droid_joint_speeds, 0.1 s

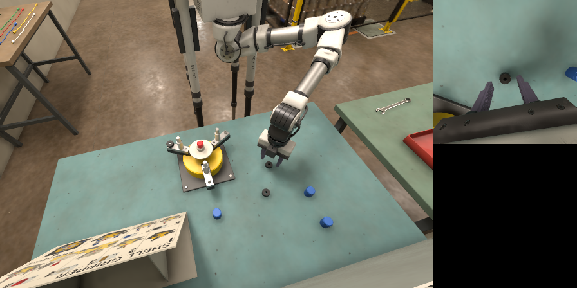R joints -62 105 100 118 81 74 -5, 669 35 48, 0 0 -100, 75 67 0, 50. Torso joints 634. Base. Camera 998 -224 679, -58 10 -81, 24 97 -5

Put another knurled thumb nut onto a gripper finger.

[0.13, -0.21, 0.40, -0.05, 0.36, -0.25, -0.08, 0.54, 0.102, 0.000, 0.000, 0.00]
